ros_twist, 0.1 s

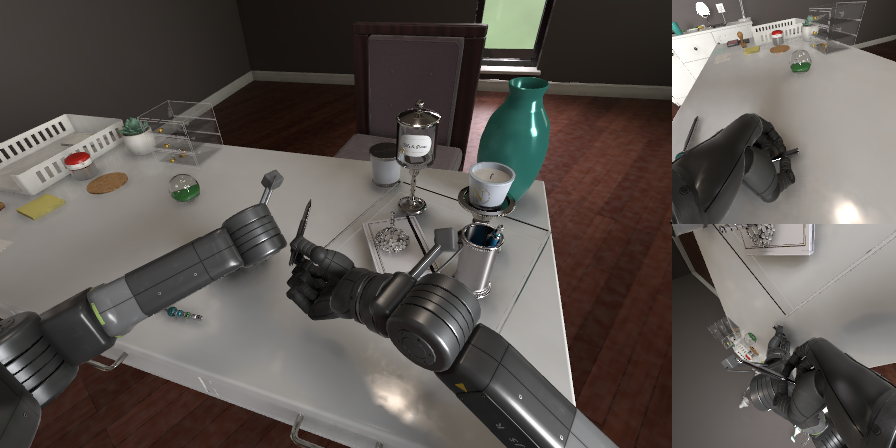R 494 239 151, 20 92 33, 30 26 -92, 0, tips 18 36 106, 19 54 107, 6 45 63, -10 43 56, -22 42 51. L 598 393 -4, 47 0 -88, 1 -100 0, 0, tips 18 -35 105, 19 -56 107, 6 -44 71, -10 -40 63, -21 -40 57. Camera 187 33 479, 71 30 -63, 34 -94 -7

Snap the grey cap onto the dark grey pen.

right_twist: {linear: {x: 0.000, y: 0.000, z: 0.000}, angular: {x: 0.00, y: 0.00, z: 0.00}}
right_gripper: {position: 0.000}
right_thumb: {thumb_x: 0.000, thumb_y: 0.000, thumb_z: 0.000}
right_index: {index_x: 0.000, index_y: 0.000, index_z: 0.000}
right_middle: {middle_x: 0.000, middle_y: 0.000, middle_z: 0.000}
right_ring: {ring_x: 0.000, ring_y: 0.000, ring_z: 0.000}
right_little: {little_x: 0.000, little_y: 0.000, little_z: 0.000}
left_twist: {linear: {x: 0.000, y: 0.000, z: 0.000}, angular: {x: 0.00, y: 0.00, z: 0.00}}
left_gripper: {position: 0.000}
left_thumb: {thumb_x: 0.000, thumb_y: 0.000, thumb_z: 0.000}
left_index: {index_x: 0.000, index_y: 0.000, index_z: 0.000}
left_middle: {middle_x: 0.000, middle_y: 0.000, middle_z: 0.000}
left_ring: {ring_x: 0.000, ring_y: 0.000, ring_z: 0.000}
left_little: {little_x: 0.001, little_y: 0.005, little_z: -0.012}
